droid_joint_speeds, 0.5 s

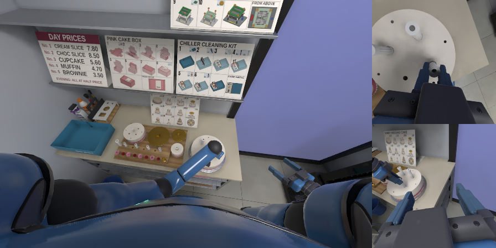R joints 78 -1 107 70 -111 -80, 332 -464 291, 81 42 -41, 46 -89 0, 94. L joints -49 15 82 -3 -78 9, 436 -172 143, 26 -22 -94, -64 -77 0, 22. Torso joints 845. Base. Camera 103 4 940, 58 4 -82, 7 -100 0

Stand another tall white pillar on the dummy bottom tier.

[0.00, 0.00, 0.00, 0.00, 0.00, 0.00, 0.00, 0.00, 0.00, -0.01, 0.00, 0.01, 0.00, 0.61, 0.000, 0.000, 0.000, 0.000]
